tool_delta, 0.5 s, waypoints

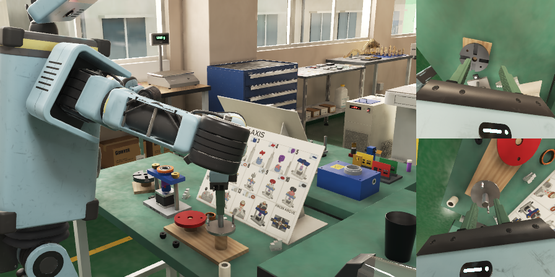R 26 507 1071, 1 100 1, 9 -1 100, 36. L -220 502 1560, 0 100 0, 98 0 20, 64. Base. Camera 643, 0 28 96, 100 2 0

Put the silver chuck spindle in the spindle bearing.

R501499537 L500500500 B500500500
